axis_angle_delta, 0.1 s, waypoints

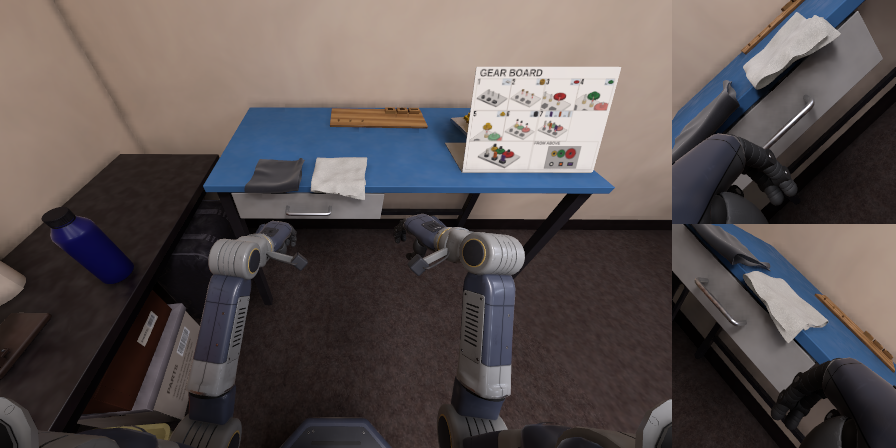R 511 -169 834, 26 10 -96, 90 34 28, 31, tips 15 23 124, 23 70 125, 6 70 125, -10 40 66, -21 39 59. L 536 130 787, 24 -4 -97, -95 19 -25, 30, tips 15 -24 124, 23 -69 125, 6 -70 125, -10 -41 66, -21 -39 59. Base. Head 0 46. Camera 113 0 1323, 70 0 -72, 0 -100 0

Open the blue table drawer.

right position: 3.4 2.3 3.9; rotation: 0.37 -0.93 -0.06 9.8; gripper: 3.1; thumb: 0.0 0.0 0.0; index: 0.1 0.1 0.0; middle: 0.0 0.0 0.1; ring: 0.0 0.0 0.0; little: 0.0 0.0 0.0
left position: 4.0 -0.9 0.5; rotation: -0.26 -0.96 0.09 5.7; gripper: 3.0; thumb: 0.0 0.0 0.0; index: 0.0 0.0 0.0; middle: 0.0 0.0 0.0; ring: 0.0 0.0 -0.2; little: 0.1 0.0 -0.1
base: 0.0 0.0 0.0
head: 0.6 -0.1
